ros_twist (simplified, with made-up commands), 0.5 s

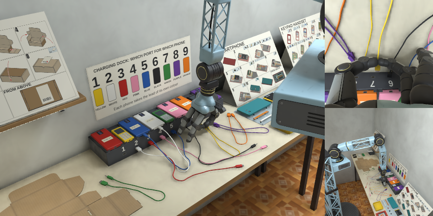R 598 -275 36, 12 0 -99, 35 94 4, 0, tips 0 -13 158, 30 107 170, 0 6 161, -30 108 170. Base. Camera 17 808 822, 52 -71 -48, -83 -55 -8

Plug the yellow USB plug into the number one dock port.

twist: {linear: {x: -0.001, y: 0.000, z: 0.004}, angular: {x: 0.00, y: 0.00, z: 0.00}}
gripper: {position: 0.000}
thumb: {thumb_x: 0.000, thumb_y: 0.003, thumb_z: -0.003}
index: {index_x: 0.000, index_y: 0.003, index_z: -0.002}
middle: {middle_x: 0.000, middle_y: -0.003, middle_z: -0.003}
ring: {ring_x: 0.000, ring_y: -0.005, ring_z: 0.000}
cmd_vel: {linear: {x: 0.000, y: 0.000}, angular: {z: 0.000}}
